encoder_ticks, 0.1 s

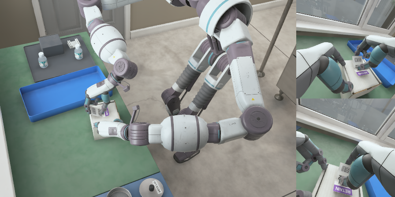R joints 107 13 -100 104 36 -93 120, 704 150 127, 19 11 -98, 92 -37 13, 20, tips 21 29 153, 22 86 156, 9 53 90. L joints 63 64 -50 99 112 -44 8, 681 240 123, -25 -70 -66, -95 31 3, 39, tips 21 -18 153, 21 -100 155, 9 -54 92. Torso joints 466. Base. Camera 1002 1073 1234, -36 -58 -73, -87 48 5
3265,2198,912,3234,2454,992,3410,20,21,29,153,22,86,156,9,53,90,2769,2774,1483,3180,3328,1547,2141,39,21,-18,153,21,-100,155,9,-54,92,466,0,0,2048

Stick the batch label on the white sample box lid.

3264,2199,911,3232,2452,994,3409,25,21,25,154,22,87,156,9,54,93,2773,2772,1477,3177,3321,1542,2150,38,21,-18,153,19,-99,155,9,-54,93,465,0,0,2048
